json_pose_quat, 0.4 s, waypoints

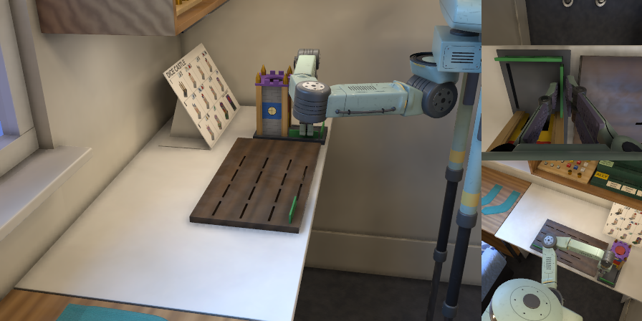R 591 -189 52, 0 -2 -100, 0 100 -2, 14. Base. Camera 410 1566 770, 21 -88 -43, -98 -22 -3
{"arm": {"position": [0.591, -0.189, 0.052], "rotation": [0.000, -0.002, -1.000, 0.008], "gripper": 0.014}, "base": [0.000, 0.000, 0.000]}

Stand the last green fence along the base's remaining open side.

{"arm": {"position": [0.586, -0.170, 0.082]}}
